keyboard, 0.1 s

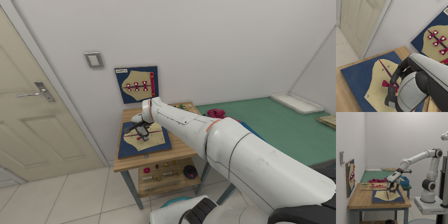R -149 502 437, 0 100 0, -61 0 79, 0, tips 25 52 154, 27 79 156, 9 64 89, -14 60 80, -31 59 73. Base. Head -14 37. Camera 553, 0 60 80, 100 0 0

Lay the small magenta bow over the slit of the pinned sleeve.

> a6 r2 w3 q5 ring -1 1 -1
